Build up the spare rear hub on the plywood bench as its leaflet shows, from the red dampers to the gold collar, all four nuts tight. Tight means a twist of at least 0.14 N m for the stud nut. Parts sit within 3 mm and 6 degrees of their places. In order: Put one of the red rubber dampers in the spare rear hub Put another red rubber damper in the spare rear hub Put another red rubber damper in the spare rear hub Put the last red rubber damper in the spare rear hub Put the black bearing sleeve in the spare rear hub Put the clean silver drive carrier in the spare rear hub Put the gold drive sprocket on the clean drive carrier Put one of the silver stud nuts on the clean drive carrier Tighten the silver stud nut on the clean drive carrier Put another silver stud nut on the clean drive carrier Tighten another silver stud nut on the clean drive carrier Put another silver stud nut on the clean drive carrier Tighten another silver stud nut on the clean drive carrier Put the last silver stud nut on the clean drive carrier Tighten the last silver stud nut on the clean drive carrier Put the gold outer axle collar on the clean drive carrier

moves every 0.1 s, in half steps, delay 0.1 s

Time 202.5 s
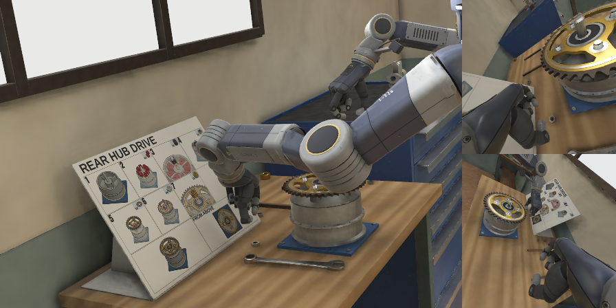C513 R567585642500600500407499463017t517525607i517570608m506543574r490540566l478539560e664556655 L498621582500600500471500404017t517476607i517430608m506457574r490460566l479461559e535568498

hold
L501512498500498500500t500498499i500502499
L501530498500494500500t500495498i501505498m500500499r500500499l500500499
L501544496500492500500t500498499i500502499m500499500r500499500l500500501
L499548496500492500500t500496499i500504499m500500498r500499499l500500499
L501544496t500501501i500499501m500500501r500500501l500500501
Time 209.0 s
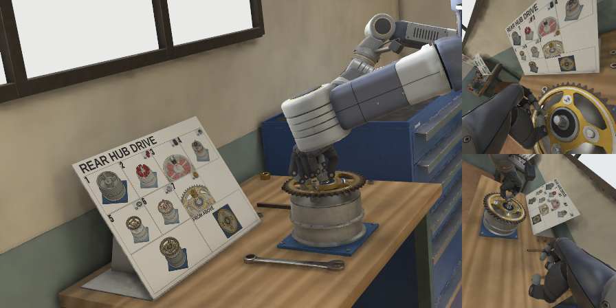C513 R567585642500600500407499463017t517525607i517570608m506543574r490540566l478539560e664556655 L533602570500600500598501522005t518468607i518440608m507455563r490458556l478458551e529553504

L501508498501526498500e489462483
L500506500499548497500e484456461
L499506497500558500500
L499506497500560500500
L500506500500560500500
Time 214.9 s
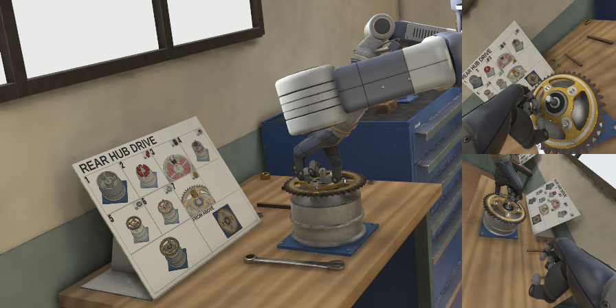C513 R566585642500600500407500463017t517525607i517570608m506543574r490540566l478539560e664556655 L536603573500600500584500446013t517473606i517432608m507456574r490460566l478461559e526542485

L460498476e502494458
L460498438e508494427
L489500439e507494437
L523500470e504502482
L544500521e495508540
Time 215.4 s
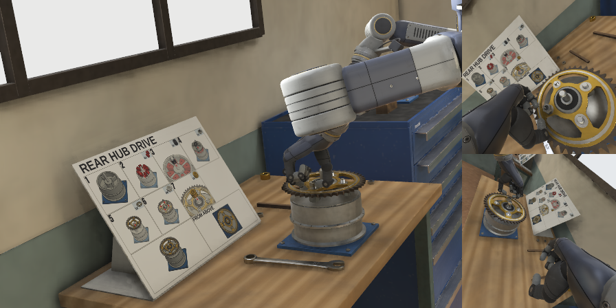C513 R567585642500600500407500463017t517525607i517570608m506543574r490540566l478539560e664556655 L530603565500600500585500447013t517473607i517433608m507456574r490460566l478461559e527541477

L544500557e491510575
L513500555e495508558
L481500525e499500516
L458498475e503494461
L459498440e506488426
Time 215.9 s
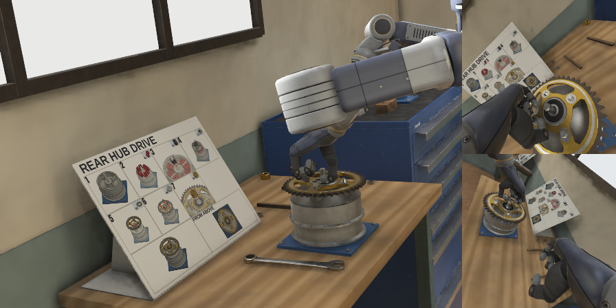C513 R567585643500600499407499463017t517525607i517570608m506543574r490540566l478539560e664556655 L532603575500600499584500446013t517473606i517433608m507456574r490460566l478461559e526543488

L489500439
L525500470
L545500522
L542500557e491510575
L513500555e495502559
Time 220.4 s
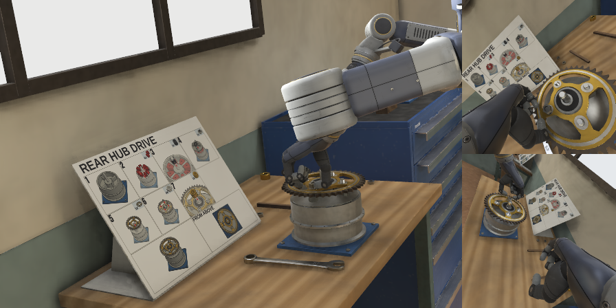C513 R567585642500600500407500463017t517525607i517570608m506543574r490540566l478539560e664556655 L529603566500600500585500447013t517473607i517433608m507456574r490460566l478461559e527543478

L545500555e491508575
L515498556
L483500530
L460498480
L459498440e506490426
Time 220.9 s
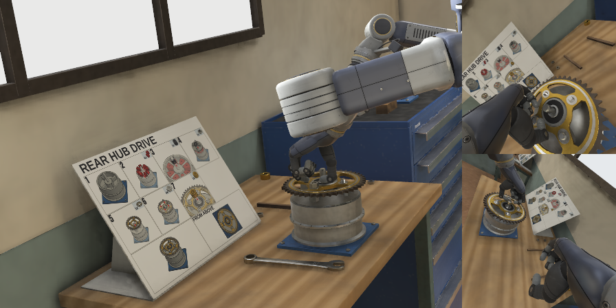C513 R567585643500600499407499463017t517525607i517570608m506543574r490540566l478539560e664556655 L532603575500600499584500446013t517473606i517433608m507456574r490460566l478461559e526544488

L485500438
L518500466
L543500517
L545500555e491508575
L515500554
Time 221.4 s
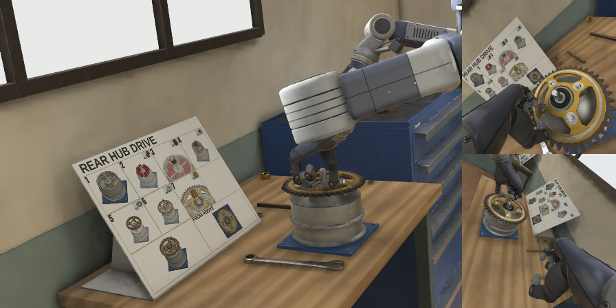C513 R566585642500600500407500463017t517525607i517570608m506543574r490540566l478539560e664556655 L533603569499600500585500447014t517473606i517431609m507456574r490460566l478461559e527544480

L483500530
L460498480
L459498442e506490428
L485500438e508494439
L519500464e505500474
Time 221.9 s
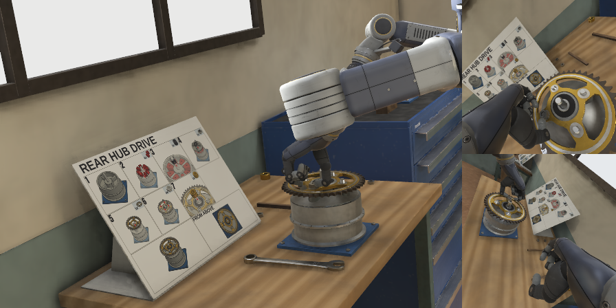C513 R567585642499600500407499463017t517525607i517570608m506543574r490540566l478539560e664556655 L528603568500600500585500447014t518473607i517433608m507456574r490460566l478461559e527543480

L544500515e495506532
L545500555e490508573
L515498556500500500500
L485500531
L460498480
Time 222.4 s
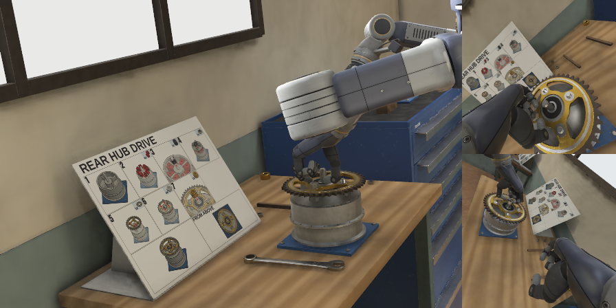C513 R567585643500600499407499463017t517525607i517570608m506543574r490540566l478539560e664556655 L534604575500600500584500447013t517473606i517433608m507456574r490460566l478461559e526544487

L457498441
L485500438e508492439
L519500464e504496476
L543500517e495506534
L545500555e492514573
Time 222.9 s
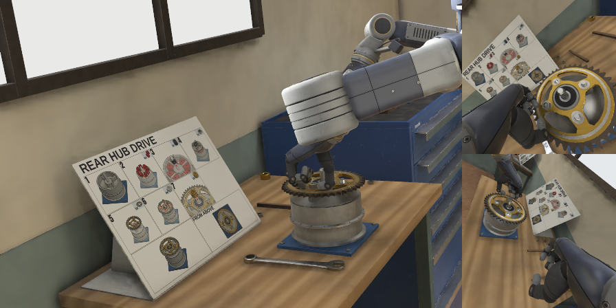C513 R566585642500600500407500463017t517525607i517570608m506543574r490540566l478539560e664556655 L531604566500600500585500447013t517473606i517433608m507456574r490460566l478461559e528544477

L515500554e495506559
L484500528e497498520
L460498480e501490466
L459498442
L485500438
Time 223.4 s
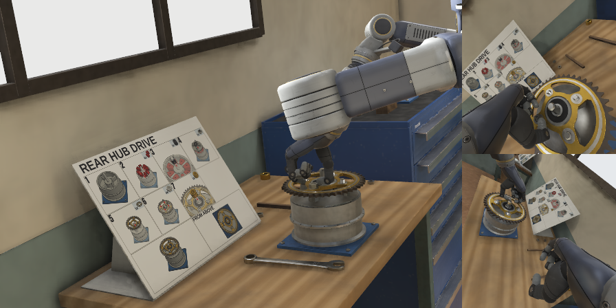C513 R567585643500600499407499463017t517525607i517570608m506543574r490540566l478539560e664556655 L530604572500600500584500446014t520474607i517433608m507456574r490460566l478461559e526544485

L519500464
L543500517
L545500555e491506577
L515500556
L485500531
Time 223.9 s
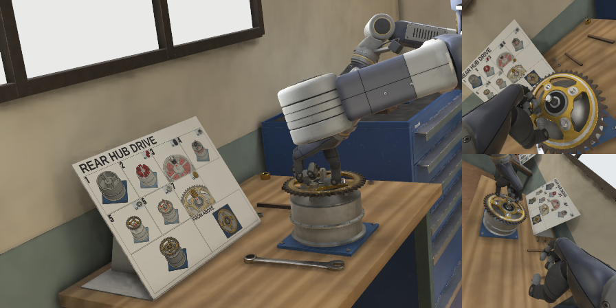C513 R566585642500600500407500463017t517525607i517570608m506543574r490540566l478539560e664556655 L535604573500600500584500446013t517473606i517432608m507456574r490460566l478461559e527545484

L460498480
L458498443
L486500459e504494463
L517500499
L523500514
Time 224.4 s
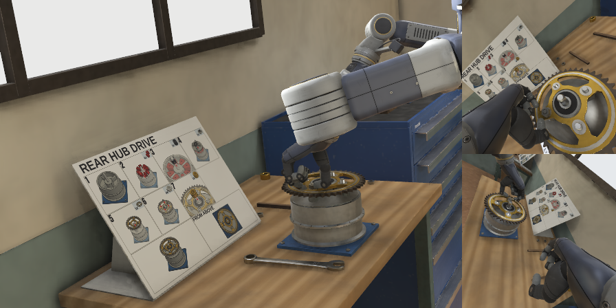C513 R567585642500600500407500463017t517525607i517570608m506543574r490540566l478539560e664556655 L529604569500600500585500447013t517473607i517433608m507456574r490460566l478461559e527544479

L512498508
hold
hold
hold
hold
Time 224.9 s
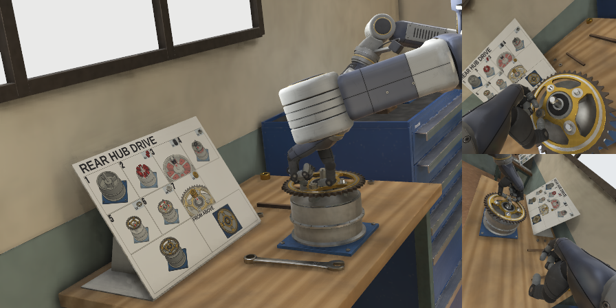C513 R567585642500600500407499463017t517525607i517570608m506543574r490540566l478539560e664556655 L532604571500600500584500447013t517473606i517433608m507456574r490460566l478461559e527545482

L499500497
hold
hold
hold
L492500480
L486498468
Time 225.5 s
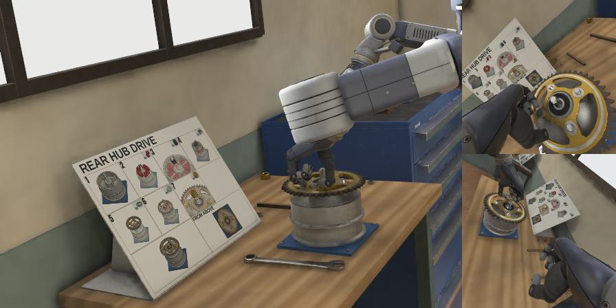C513 R567585642500600500407499463017t517525607i517570608m506543574r490540566l478539560e664556655 L531604571500600500585500447013t517473606i517433608m507456574r490460566l478461559e527545482

L498498470
L516498484
L535500522e493502538
L541500554e489502575
L513500555
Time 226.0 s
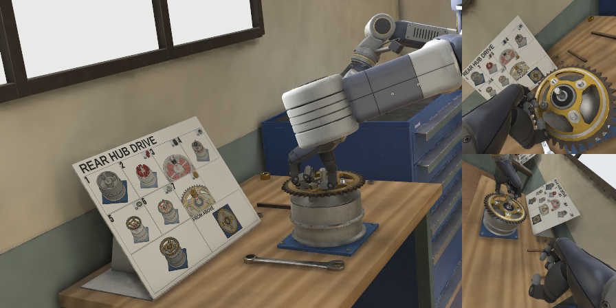C513 R567585642500600500407500463017t517525607i517570608m506543574r490540566l478539560e664556655 L533604567500600500585500447013t517473606i517433608m507456574r490460566l478461559e527545480

L483500532
L460498482
L459498442
L486500436e509494437
L517500463t497498499e504496476
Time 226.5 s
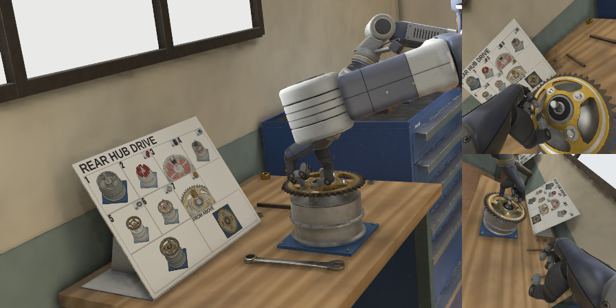C513 R567585643499600499407499463017t517525607i517570608m506543574r490540566l478539560e664556655 L529604570500600500584500446014t520474607i517433608m507456574r490460566l478461559e527545480

L541500516e495506534
L545500555e491510575
L515498554
L484500528t501500500
L460498480
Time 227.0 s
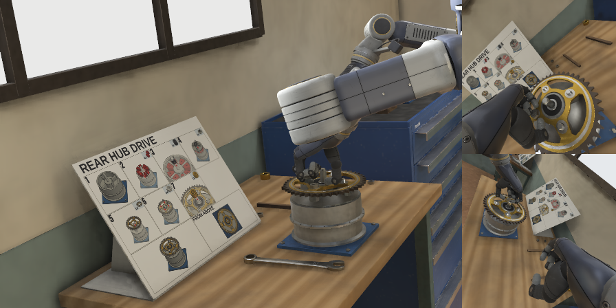C513 R567585643500600500407500463017t517525607i517570608m506543574r490540566l478539560e664556655 L535604574500600500584500447013t517473606i517433608m507456574r490460566l478461559e527546487

L459498442e507490430
L485500438
L519500464t497498500
L543500517t499499500
L545500555e491510575
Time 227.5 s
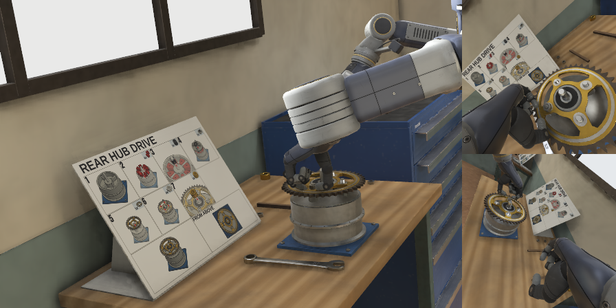C513 R567585642500600500407500463017t517525607i517570608m506543574r490540566l478539560e664556655 L530604565500600500584500447013t518473606i517433608m507456574r490460566l478461559e528545476

L515500556e493500563
L485502531
L460498482
L459498442
L485498438t498500500e508492439
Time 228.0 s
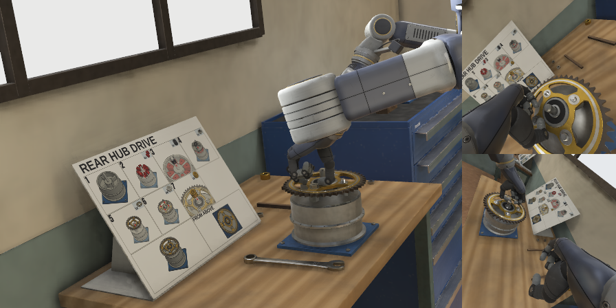C513 R567585643500600499407499463017t517525607i517570608m506543574r490540566l478539560e664557655 L531604574500600500584500446013t519473607i517433608m507456574r490460566l478461559e527546484

L515500461t495498499e505496474
L542500514t499500500e495506532
L545500555e492514573
L515498556e494506561
L483500530e497498522
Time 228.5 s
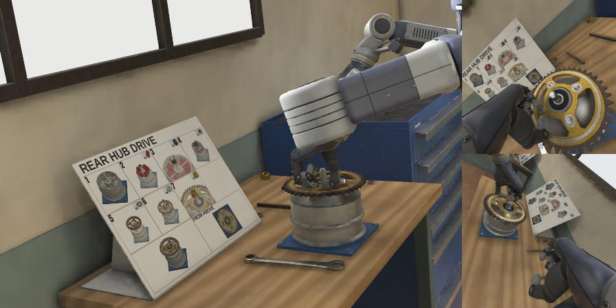C513 R566585642500600500407500463017t517525607i517570608m506543574r490540566l478539560e664556655 L535604571500600500585500447014t517473607i517432608m507456574r490460566l478461559e527546484

L460498480e501492465
L459498440e507490429
L485500438
L519500464t497498499
L544500515
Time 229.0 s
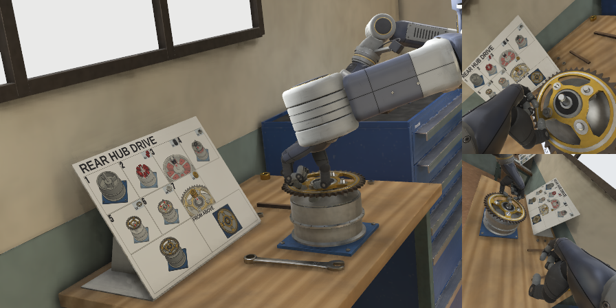C513 R567585642500600500407499463017t517525607i517570608m506543574r490540566l478539560e664556655 L529604567500600500585500447013t518473607i517433608m507456574r490460566l478461559e528545477

L544500551e491508571
L512500534
L482500498t501500500
L476498483
hold
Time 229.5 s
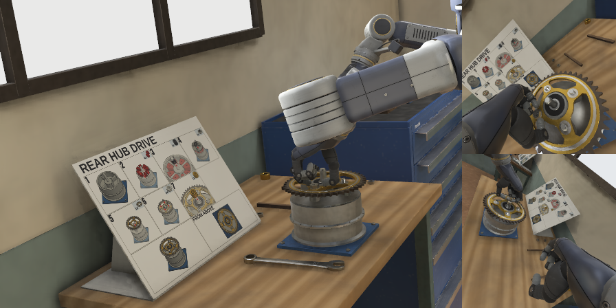C513 R567585643500600499407499463017t517525607i517570608m506543574r490540566l478539560e664557655 L533604572500600500585500447012t517472606i517433608m507456574r490460566l478461559e527546483

hold
hold
hold
hold
L503498499
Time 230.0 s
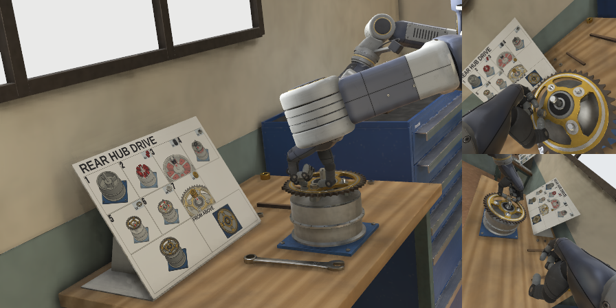C513 R567585643500600500407499463017t517525607i517570608m506543574r490540566l478539560e664557655 L532604571500600500584500447013t518472606i517433608m507456574r490460566l478461559e527546482

hold
hold
hold
L503500499500502500500
L504500499500504500500
L503500499
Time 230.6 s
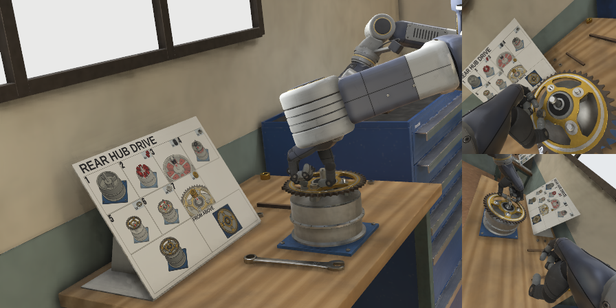C513 R567585642500600500407499463017t517525607i517570608m506543574r490540566l478539560e664557655 L532604571500600500584500446013t518472606i517433608m507456574r490460566l478461559e527546482

hold
hold
Lt500496500i501505500
hold
Li501505500
Lt500498500i500505500
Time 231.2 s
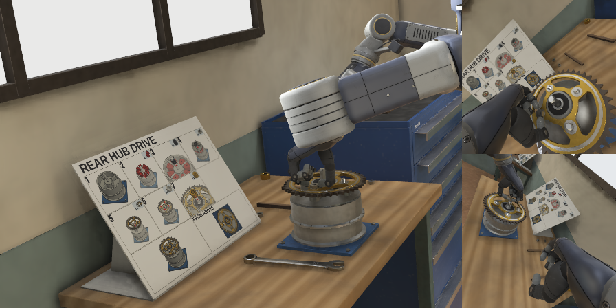C513 R567585642500600500407499463017t517525607i517570608m506543574r490540566l478539560e664557655 L532604571500600500584500445008t518470606i518437608m507456574r490460566l478461559e527546482

Lt500503500i500505500
Lt500502500i500501500
L501502498t500495497i501506496m500500498r500500499l501500499
Lt501486494i502512492m500500497r500500497l501499498
L503502497t502482491i504516489m500500497l501499497
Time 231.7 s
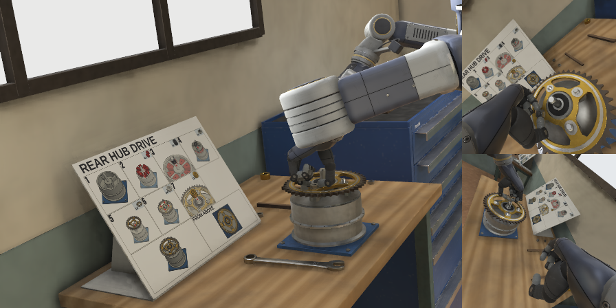C513 R567585643500600500407499463017t517525607i517570608m506543574r490540566l478539560e664557655 L532604571500600500584500445006t518470606i518441608m507456574r490460566l478461559e527546482

Lm500500497r500500497
Lt502482491i504518489m500500497r500500497l500500498
L501504498m500500497r500500497l500500498
Lm500500497r500500497l500500498
hold
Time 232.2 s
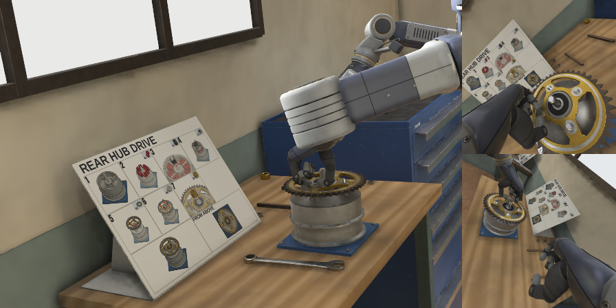C513 R567585642500600500407499463017t517525607i517570608m506543574r490540566l478539560e664557655 L532604571500600500583500445005t517468606i518440608m507456569r490460561l479460555e527546482

Lt502482490m500500497r500499497l500499498
hold
Lm500500497l500499498
L501504498500508500500m500499498r499499498
L501504498500524500500
